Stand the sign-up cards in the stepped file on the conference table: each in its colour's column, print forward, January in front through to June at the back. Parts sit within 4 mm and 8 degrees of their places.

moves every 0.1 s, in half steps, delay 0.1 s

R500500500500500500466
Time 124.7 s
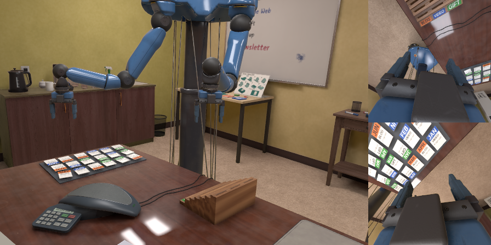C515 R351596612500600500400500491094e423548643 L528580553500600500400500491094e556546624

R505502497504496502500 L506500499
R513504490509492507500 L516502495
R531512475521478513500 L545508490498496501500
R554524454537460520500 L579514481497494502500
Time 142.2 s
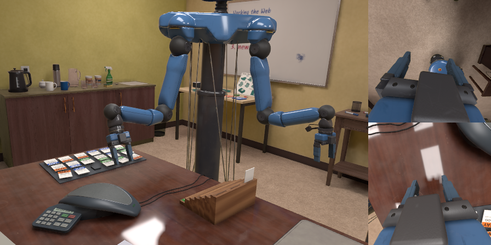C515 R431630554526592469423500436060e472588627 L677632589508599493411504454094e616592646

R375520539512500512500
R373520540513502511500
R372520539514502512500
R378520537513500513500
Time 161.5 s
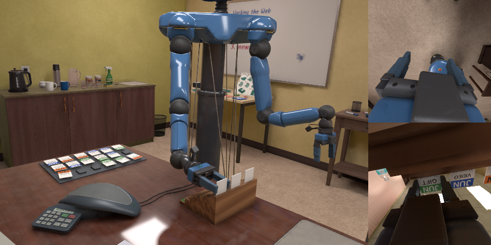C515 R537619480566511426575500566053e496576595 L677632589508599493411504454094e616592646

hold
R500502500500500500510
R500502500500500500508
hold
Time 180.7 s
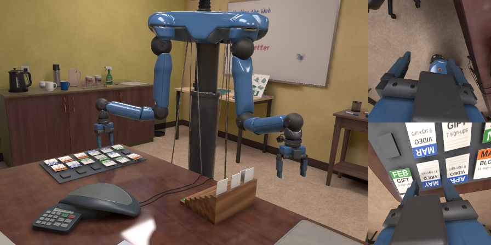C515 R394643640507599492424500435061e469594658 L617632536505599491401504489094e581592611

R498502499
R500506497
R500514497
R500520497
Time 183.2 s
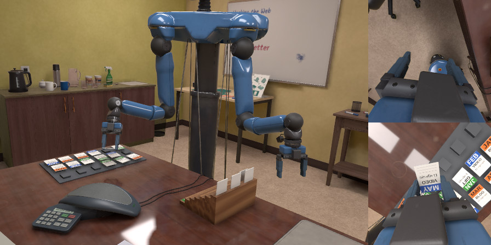C515 R417628586500585448400505507053e478593665 L617632536505599491401504489094e581592611

R586472395469536452500
R592472400473534448500
R596470405478532441500
R600470409480528438500
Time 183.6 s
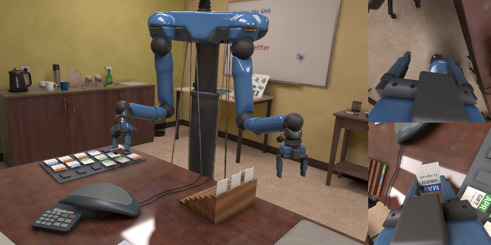C515 R437622564514571431415544528053e476593667 L617632536505599491401504489094e581592611

R605470412485526435500
R607470419489522430500
R611470424494520427500
R613470428500518426500
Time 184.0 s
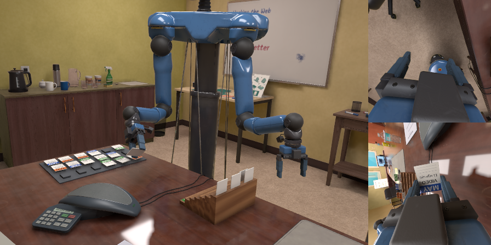C515 R460615546533553421454581535053e472594665 L617632536505599491401504489094e581592611

R616472431504516424500
R618472435508514422500
R618474441514512422500
R619476443519510421500
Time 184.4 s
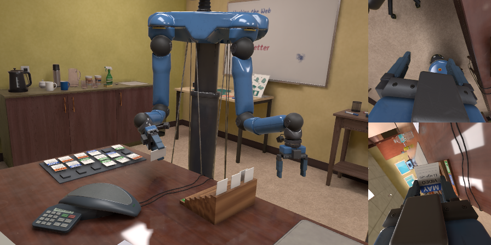C515 R486609531549534420510589544053e469594658 L617632536505599491401504489094e581592611

R622480443524508422500
R620482445527506424500
R621486447530504427500
R621492447532504431500
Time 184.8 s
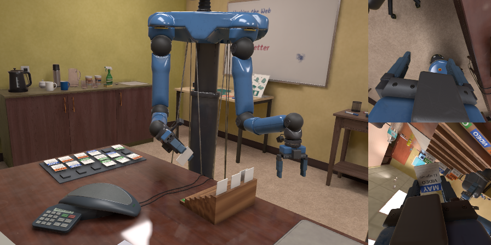C515 R513605519560518422557559558053e470593645 L617632536505599491401504489094e581592611

R619498446532504436500
R616506444532504444500
R604518437527502460500
R589528433520500478500
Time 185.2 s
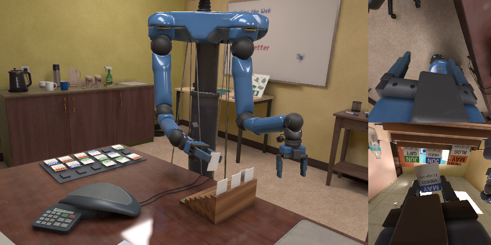C515 R536606509564509424574520564053e476590632 L617632536505599491401504489094e581592611

R561532446512500492500
R536532465504500498500
R514524483
R502512494
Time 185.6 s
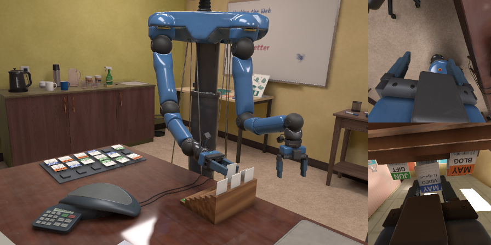C515 R548613498565510425575510566053e485581614 L617632536505599491401504489094e581592611

hold
hold
hold
R500512500
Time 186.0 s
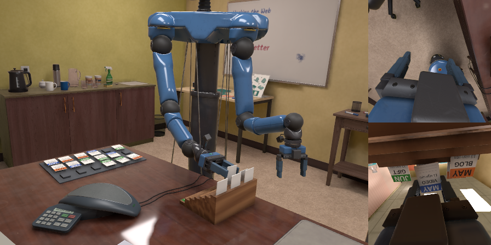C515 R548613498565510425575510566053e485581614 L617632536505599491401504489094e581592611

R500522500
R502518501
R502512501503500500500
R500516500507500495500
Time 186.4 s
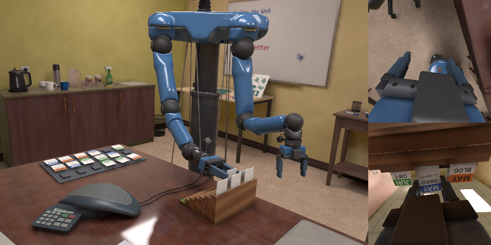C515 R548617498565510425575510566053e485580612 L617632536505599491401504489094e581592611

R497520498509500489500
R495520496509500489500
R497516498508500493500
R496512499
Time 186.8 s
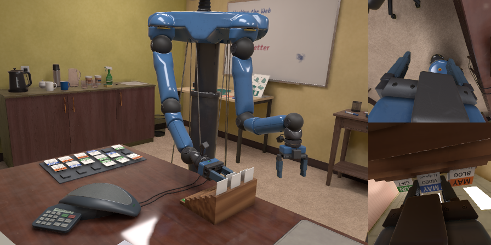C515 R548621498566511425575500566053e486577608 L617632536505599491401504489094e581592611

R497506500
R500502500500500500500
R500502500
hold
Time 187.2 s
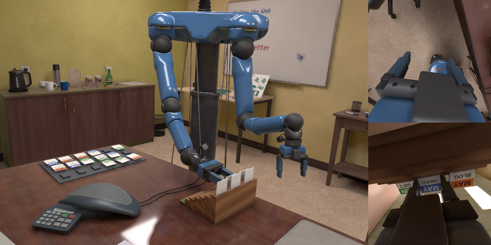C515 R547622498566511425575500566053e486577608 L617632536505599491401504489094e581592611

hold
R499500502500500500510
R499500502500500500508
hold
hold
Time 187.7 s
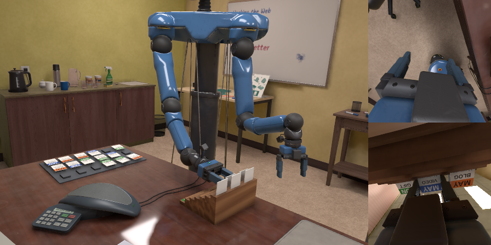C515 R547622498566511426575500566060e486577608 L617632536505599491401504489094e581592611

hold
hold
hold
hold
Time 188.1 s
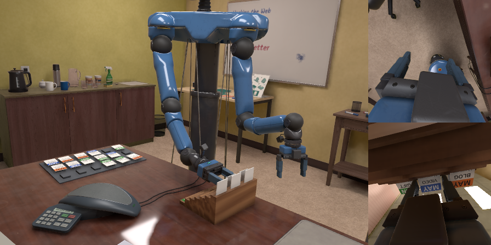C515 R547622498566511425575500566061e486577608 L617632536505599491401504489094e581592611

R496496505
R490492513499500502500
R471484530492496507500
R450476550484490513500
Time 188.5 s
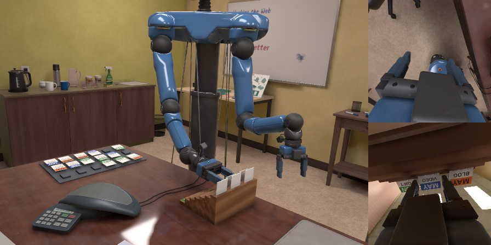C515 R544620501566511426574504567061e483581614 L617632536505599491401504489094e581592611

R436480564468480531500
R427488573452470548500
R422498579445464556500
R420506579444464558500
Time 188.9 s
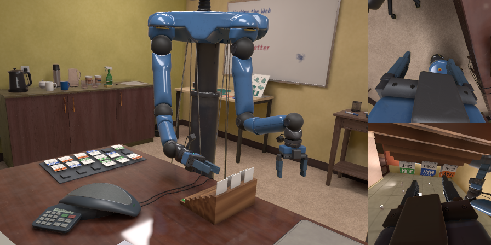C515 R529618517577513437552547572061e473589630 L617632536505599491401504489094e581592611

R417510579443464559500
R413512581443464559500
R410512585447466557500
R409514583450468557500
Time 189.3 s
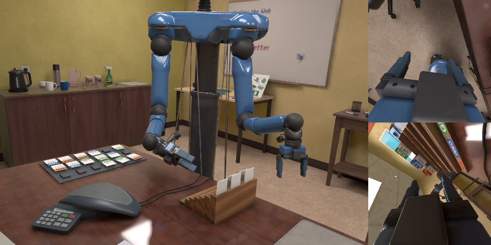C515 R512620532583523449510583554061e468592639 L617632536505599491401504489094e581592611

R407516582453468557500
R407518582455468556500
R407518579458468556500
R407518579464466555500
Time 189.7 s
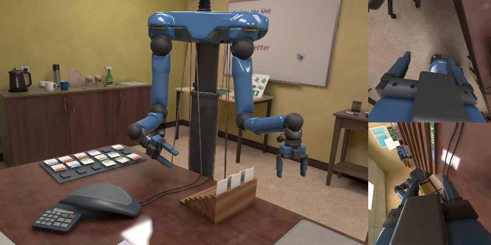C515 R488624553578545457457589515061e467594654 L617632536505599491401504489094e581592611

R404520580467464555500
R403520581469464555500
R403520581472462555500
R404520580475460554500
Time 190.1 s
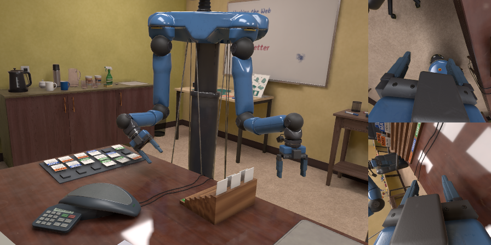C515 R466629571565566463425563481061e470594660 L617632536505599491401504489094e581592611

R402520578479456552500
R401520580482454552500
R401522580483452550500
R401522580484448549500
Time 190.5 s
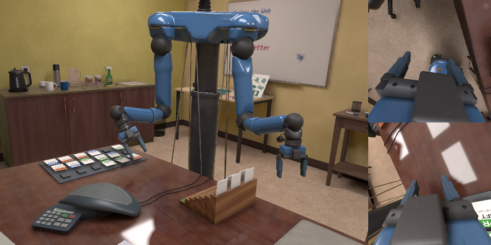C515 R447632586549582469418531452061e472594662 L617632536505599491401504489094e581592611

R406522576484450543500
R413522571487454536500
R432526553493470522500
R454530535497486510500
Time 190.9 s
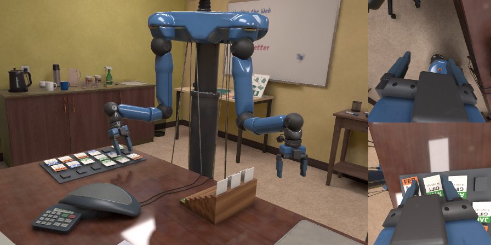C515 R426638603533591474435502424061e474594661 L617632536505599491401504489094e581592611

R476526517
R491516505
hold
R501502498
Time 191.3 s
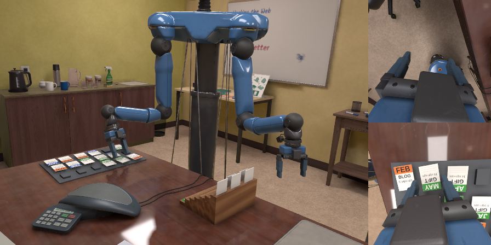C515 R423642606532591474437500423061e473594661 L617632536505599491401504489094e581592611

hold
hold
R500504500
R500512500500502500500
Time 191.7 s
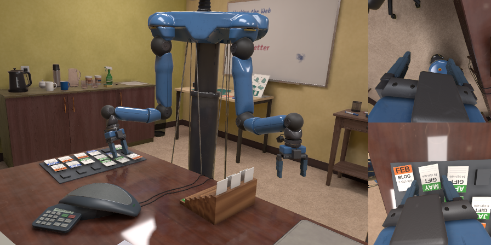C515 R423642606532591474437500423061e473594661 L617632536505599491401504489094e581592611

R500520500
R500524500500500500489
R500518500
R500510500
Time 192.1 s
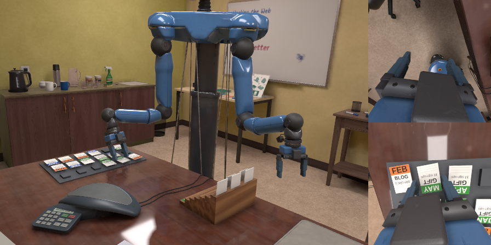C515 R423647606532591474436500423061e474594661 L617632536505599491401504489094e581592611

hold
hold
hold
R500500500500500500495
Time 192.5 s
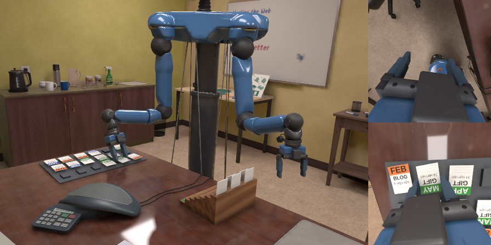C515 R423647606532591474436500423053e474594661 L617632536505599491401504489094e581592611

hold
hold
R500488500
R504476495500502500500
R521462476505514494500
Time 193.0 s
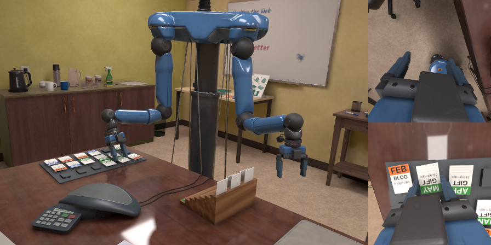C515 R423646605532591474436500423053e474594661 L617632536505599491401504489094e581592611

R543454455511528486500
R558458439516542480500
R569466429517554472500
R575470422515558468500
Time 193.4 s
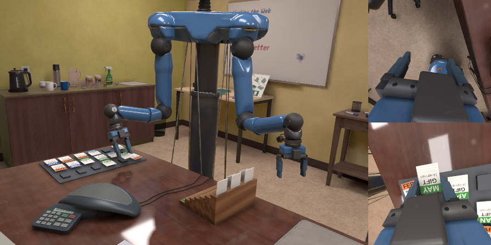C515 R432638597534591475423512438053e473594661 L617632536505599491401504489094e581592611

R580470415514558466500
R584470411514558463500
R585470409514556460500
R586470407514554460500
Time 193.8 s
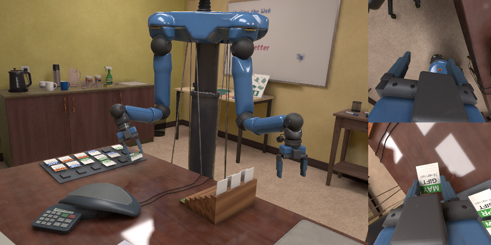C515 R449631578543584469410538479053e470594660 L617632536505599491401504489094e581592611

R586470407515552458500
R584470406516552457500
R584470406518550455500
R584470406519548454500
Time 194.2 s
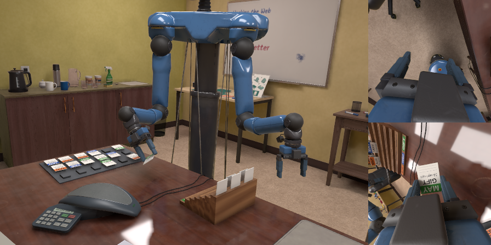C515 R470624555554573458429567524053e467594653 L617632536505599491401504489094e581592611

R584472406522548453500
R584472406523546452500
R583472408524546450500
R583472408528546448500
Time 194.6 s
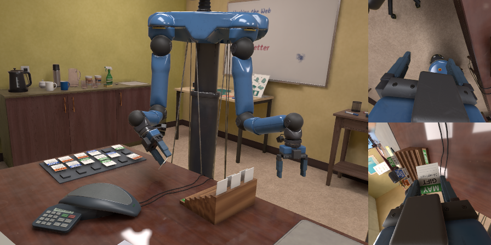C515 R487619538561562450464578552053e466593645 L617632536505599491401504489094e581592611

R583474405529546447500
R583476405532548446500
R582476406535550443500
R579478407536552442500
